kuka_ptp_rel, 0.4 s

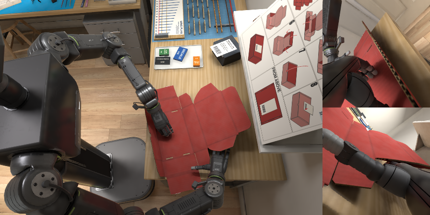R joints 33 28 -40 59 100 -46 -89, 587 -155 802, 29 25 -92, 30 89 34, 81, tips 102 1 27, 20 119 84, 4 128 87, -14 122 82, -33 101 73. L joints 32 41 -73 113 40 -44 -21, 385 38 815, 26 1 -96, -10 99 -2, 68, tips 13 2 104, 16 -78 105, 3 -79 106, -10 -79 102, -24 -80 90. Torso joints 783. Base. Camera 409 -300 1723, -2 44 -90, 98 -16 -10

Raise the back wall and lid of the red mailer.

R: PTP_REL {A1 0.39, A2 5.19, A3 -2.57, A4 6.82, A5 4.18, A6 -9.35, A7 0.71}
L: PTP_REL {A1 -0.04, A2 -0.04, A3 -0.02, A4 -0.07, A5 -0.05, A6 0.04, A7 -0.01}
L: GRIP(52.8)
L: SET_thumb({thumb_x 0.3, thumb_y -2.1, thumb_z -0.2})
